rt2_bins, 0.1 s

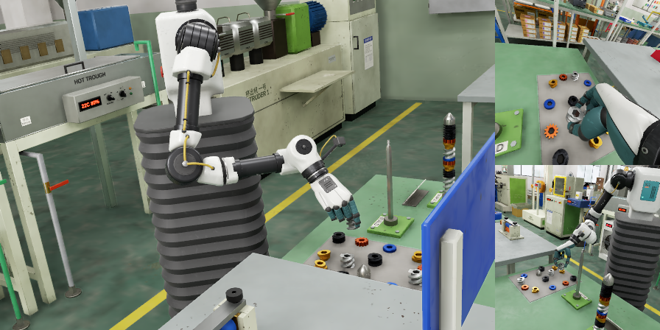R 350 -424 94, 35 9 -93, 24 -97 0, 17, tips 15 25 124, 15 69 125, 6 44 64, -10 41 57, -21 41 52. Base. Camera 38 -1714 728, 4 94 -33, 99 -8 -11

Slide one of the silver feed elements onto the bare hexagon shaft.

0 135 134 144 128 128 140 250 128 128 128 128 128 128 128 128 128 128 128 128 128 128 128 128 128 128
